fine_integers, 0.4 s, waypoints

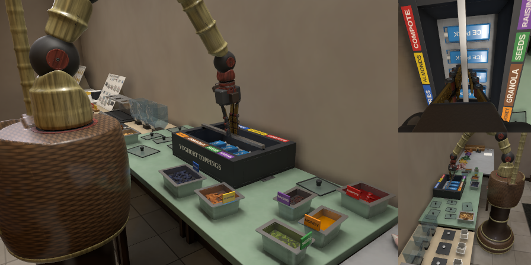R 639 -41 136, 12 0 -99, -99 1 -12, 16. Base. Camera -120 -944 491, 53 80 -29, 83 -56 -3
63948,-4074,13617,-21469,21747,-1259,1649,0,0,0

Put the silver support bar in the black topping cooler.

64078,-3799,13199,-21463,21743,-1267,85,5,-1,-2
